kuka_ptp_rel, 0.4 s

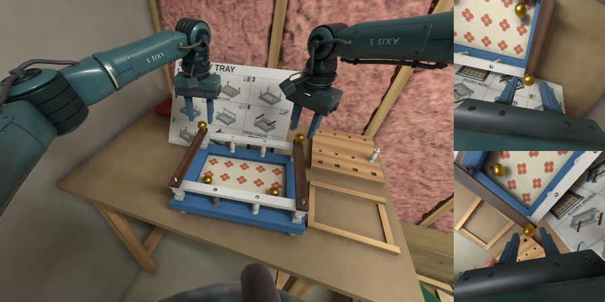R joints 115 16 -125 66 -56 77 81, 569 -132 176, 0 0 -100, 68 73 0, 41. L joints 93 20 -82 58 -93 99 -147, 593 148 176, 0 1 -100, 8 100 1, 45. Torso joints 386. Base. Head 7 41. Camera 112 11 481, 75 10 -66, 13 -99 0

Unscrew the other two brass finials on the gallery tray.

R: PTP_REL {A1 -2.11, A2 0.19, A3 -0.68, A4 0.98, A5 -1.29, A6 -2.67, A7 0.68}
R: GRIP(37.3)
L: PTP_REL {A1 -2.25, A2 0.46, A3 -0.77, A4 1.04, A5 -0.89, A6 -2.36, A7 0.45}
L: GRIP(37.5)
